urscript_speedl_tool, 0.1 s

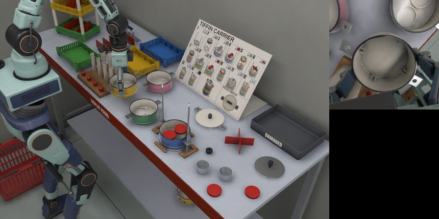R -180 919 1306, 1 100 1, -2 1 -100, 119. Base. Camera 1011, 0 63 78, 100 0 0

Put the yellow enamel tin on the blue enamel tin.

speedl(in_tool([0.013, 0.017, -0.223, 0.02, -0.03, -0.68]), a=5)
rq_move(53)
set_base([0.000, 0.000, 0.00])
